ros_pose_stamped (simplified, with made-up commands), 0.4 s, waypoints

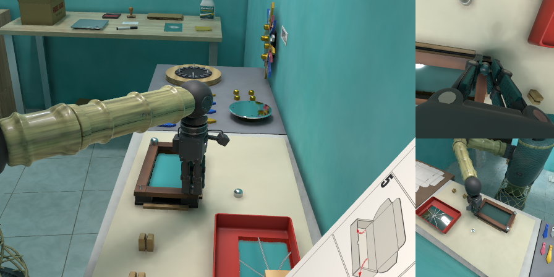R 830 -135 80, 1 0 -100, -16 -99 0, 21. Base. Camera 866 -1093 694, 0 89 -45, 100 2 3
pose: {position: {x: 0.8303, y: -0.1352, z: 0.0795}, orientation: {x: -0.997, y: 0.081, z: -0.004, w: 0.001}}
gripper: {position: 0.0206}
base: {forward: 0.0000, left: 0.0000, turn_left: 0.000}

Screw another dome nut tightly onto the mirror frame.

pose: {position: {x: 0.8307, y: -0.1348, z: 0.0801}, orientation: {x: -0.873, y: 0.488, z: -0.001, w: 0.003}}
gripper: {position: 0.0177}
base: {forward: -0.0001, left: 0.0000, turn_left: -0.001}
